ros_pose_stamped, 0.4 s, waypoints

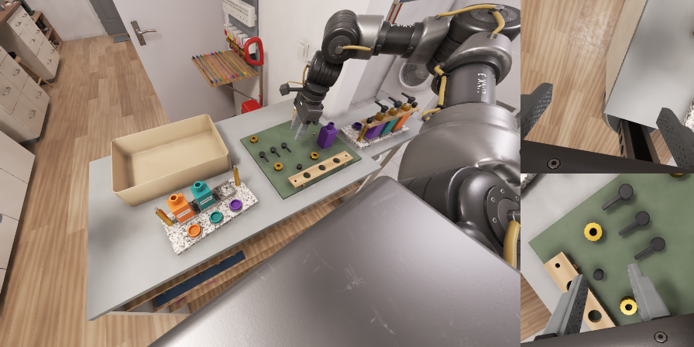R 462 -429 174, 9 19 -98, 90 -43 0, 44. L 523 357 268, 0 0 -100, 0 -100 0, 110. Base. Head -34 53. Camera 112 -42 605, 50 -34 -80, -56 -83 0
right_pose: {position: {x: 0.4620, y: -0.4285, z: 0.1736}, orientation: {x: -0.842, y: -0.529, z: -0.089, w: 0.059}}
right_gripper: {position: 0.0437}
left_pose: {position: {x: 0.5228, y: 0.3568, z: 0.2679}, orientation: {x: 1.000, y: 0.000, z: 0.000, w: 0.000}}
left_gripper: {position: 0.1100}
base: {forward: 0.0000, left: 0.0000, turn_left: 0.000}
head: {pan: -0.596, tilt: 0.922}

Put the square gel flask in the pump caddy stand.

right_pose: {position: {x: 0.4595, y: -0.5844, z: 0.1770}, orientation: {x: -0.861, y: -0.498, z: -0.089, w: 0.050}}
left_pose: {position: {x: 0.5228, y: 0.3569, z: 0.2680}, orientation: {x: 1.000, y: 0.000, z: 0.000, w: 0.000}}
